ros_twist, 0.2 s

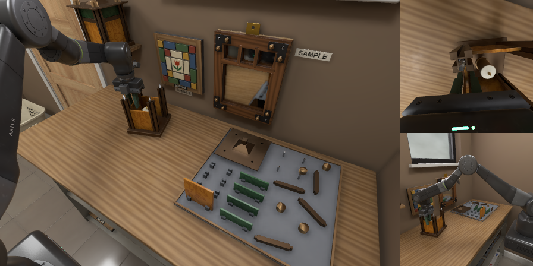R 686 291 107, 0 -1 -100, 31 -95 1, 16. Base. Camera 186 -351 596, 64 40 -66, 51 -86 -3

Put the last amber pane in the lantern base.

twist: {linear: {x: 0.002, y: -0.001, z: 0.089}, angular: {x: 0.00, y: 0.00, z: 0.00}}
gripper: {position: 0.020}
cmd_vel: {linear: {x: 0.000, y: 0.000}, angular: {z: 0.00}}
